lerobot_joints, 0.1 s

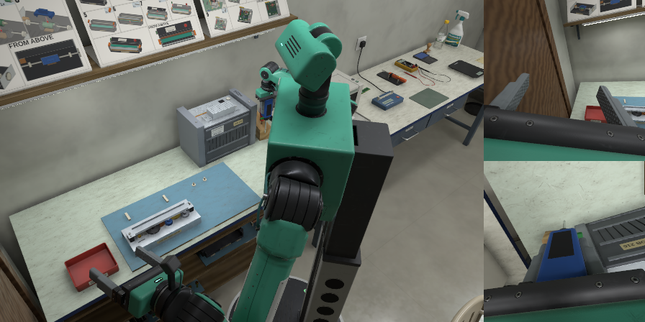R joints -41 42 53 104 56 -99 26, 220 -705 246, 0 -2 -100, 78 63 -2, 42. L joints 11 27 62 134 91 -93 141, 398 463 623, 89 -45 -7, -44 -82 -38, 99. Torso joints 831. Base. Camera 101 849 1278, 11 -74 -66, -99 -17 2
{"right_j1.pos": -40.6, "right_j2.pos": 42.3, "right_j3.pos": 53.5, "right_j4.pos": 104.1, "right_j5.pos": 55.6, "right_j6.pos": -98.8, "right_j7.pos": 26.4, "right_grip.pos": 38, "left_j1.pos": 11.5, "left_j2.pos": 26.8, "left_j3.pos": 62.1, "left_j4.pos": 134.1, "left_j5.pos": 91.2, "left_j6.pos": -92.8, "left_j7.pos": 140.7, "left_grip.pos": 90, "t1.pos": 830.6, "forward.pos": 0.0, "left.pos": 0.0, "turn_left.pos": 0.0}

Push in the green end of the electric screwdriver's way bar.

{"right_j1.pos": -37.7, "right_j2.pos": 43.8, "right_j3.pos": 47.5, "right_j4.pos": 108.9, "right_j5.pos": 55.6, "right_j6.pos": -100.3, "right_j7.pos": 30.1, "right_grip.pos": 29, "left_j1.pos": 12.0, "left_j2.pos": 25.7, "left_j3.pos": 59.4, "left_j4.pos": 130.6, "left_j5.pos": 90.4, "left_j6.pos": -91.5, "left_j7.pos": 138.6, "left_grip.pos": 73, "t1.pos": 830.7, "forward.pos": 0.0, "left.pos": 0.0, "turn_left.pos": 0.0}
